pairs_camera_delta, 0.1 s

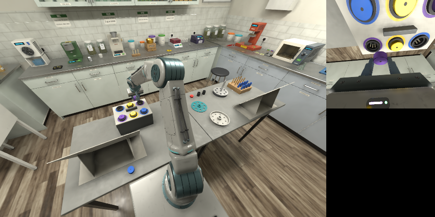R -221 -94 876, -19 34 92, -91 29 -30, 40. Base. Camera 1623, 0 -71 -71

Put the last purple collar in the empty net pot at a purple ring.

position x=+20 y=+6 z=+23 rotation rx=+0.1 ry=+0.0 rz=+0.0 grip=-6 | base forward=+0 left=+0 turn_left=+0.0
